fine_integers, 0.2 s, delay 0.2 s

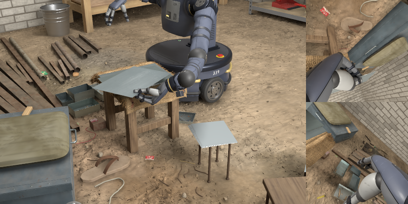R 420 -100 496, 0 0 -100, 100 0 0, 96, tips 15 -12 123, 21 106 124, 4 106 125, -13 107 122, -28 104 102. L 685 496 360, 79 -57 22, -11 21 97, 0, tips 14 -41 124, 19 -50 125, 5 -53 125, -12 -55 122, -28 -53 110. Camera 1438 1768 1061, -49 -75 -45, -83 56 -3
42032,-10039,49630,22204,22225,-15,9600,1494,-1205,12306,2112,10566,12424,395,10633,12532,-1254,10669,12162,-2815,10436,10223,68474,49608,36017,12007,6944,7059,0,1414,-4124,12436,1919,-5035,12475,487,-5311,12485,-1241,-5464,12198,-2815,-5342,11027

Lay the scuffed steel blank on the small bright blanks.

42017,-10044,49637,22197,22227,-1,9600,1492,-1200,12307,2113,10562,12425,393,10631,12533,-1256,10666,12164,-2816,10434,10224,68442,49647,36472,11850,7051,6932,0,1924,-7554,10566,1976,-3467,11696,495,-4463,12071,-1140,-4886,11970,-2572,-4767,10832
